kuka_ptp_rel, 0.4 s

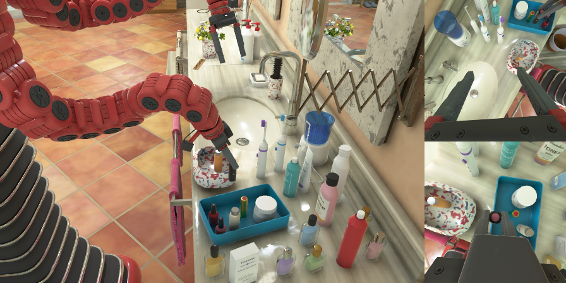R joints 11 9 -25 27 -40 -35 -37, 651 -104 171, 41 13 -90, 31 -95 0, 20. L joints 69 29 -36 9 19 -36 135, 681 199 376, 25 -35 -90, -83 -56 -1, 80. Torso joints 836. Camera 540 -879 787, 6 82 -57, 100 -7 0

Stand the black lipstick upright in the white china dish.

R: PTP_REL {A1 -11.32, A2 -1.01, A3 -3.46, A4 0.97, A5 -9.59, A6 1.31, A7 1.30}
R: GRIP(16.6)
L: PTP_REL {A1 -0.15, A2 0.00, A3 0.09, A4 0.03, A5 0.02, A6 -0.05, A7 0.02}
